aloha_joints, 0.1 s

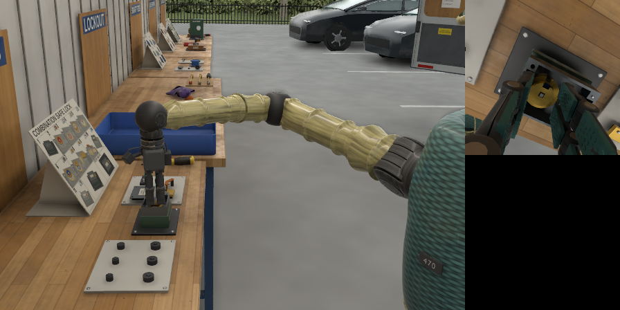R joints -46 96 -127 104 96 96 32, 610 -615 93, -1 0 -100, -22 -97 1, 32. Torso joints 546. Base. Camera 961 609 660, -41 -85 -33, -90 43 2
[-0.807, 1.682, -2.218, 1.815, 1.670, 1.669, 0.559, 0.29, 0.546, 0.000, 0.000, 0.000]

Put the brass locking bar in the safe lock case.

[-0.769, 1.674, -2.195, 1.804, 1.657, 1.719, 0.576, 0.42, 0.546, 0.000, 0.000, 0.000]
